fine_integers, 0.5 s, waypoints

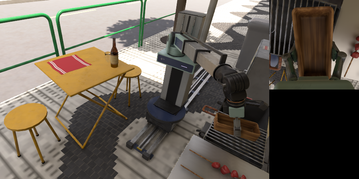R 734 613 243, -10 34 -94, 96 28 0, 74. Camera 1437 546 796, -67 -46 -58, -60 80 5
73367,61273,24305,-17009,-22682,-3116,7404

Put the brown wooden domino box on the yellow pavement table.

72871,45845,26999,-19394,-20884,-3461,6458
